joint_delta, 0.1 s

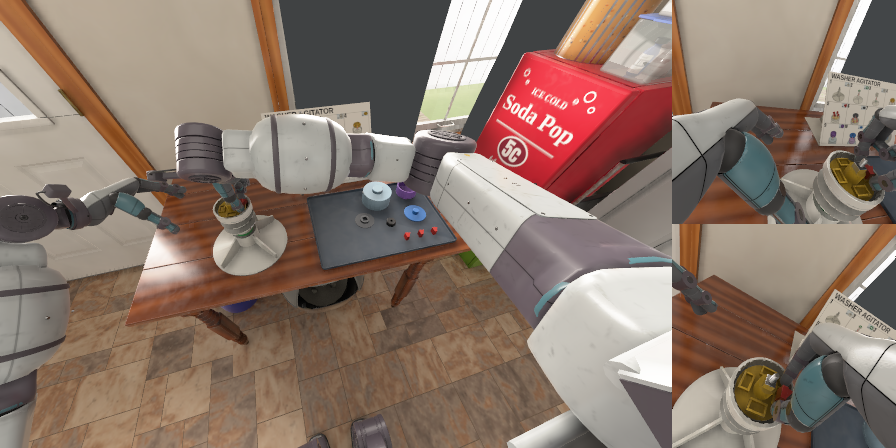R joints 98 19 -80 106 38 -98 88, 706 101 953, 0 2 -100, 99 -16 -1, 13, tips 21 36 153, 23 81 155, 9 56 89. L joints 43 37 0 108 68 -71 32, 722 267 959, 0 -70 -71, -100 -1 0, 119, tips 21 14 152, 30 -130 154, 6 -130 154. Torso joints 452. Base. Head -17 51. Camera 203 -23 1402, 60 -19 -78, -30 -95 0

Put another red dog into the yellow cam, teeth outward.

R508513514518513488494501t500500500i500500500m500500502 L500500500501499500501500t500500500i500500500m500500500
